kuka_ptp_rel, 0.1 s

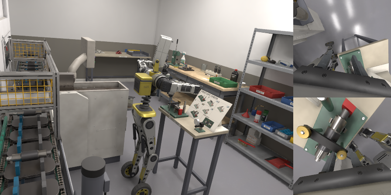R joints 83 1 -95 106 82 -87 -36, 290 73 122, 1 0 -100, -62 -78 0, 41. L joints 131 82 -121 130 -80 94 -71, 313 319 231, 0 1 -100, 88 -47 0, 60. Torso joints 480. Base. Camera -808 -1735 862, 39 86 -33, 92 -38 12

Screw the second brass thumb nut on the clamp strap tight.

R: PTP_REL {A1 -0.02, A2 0.19, A3 0.07, A4 0.13, A5 -0.08, A6 0.07, A7 -0.19}
R: GRIP(0.0)
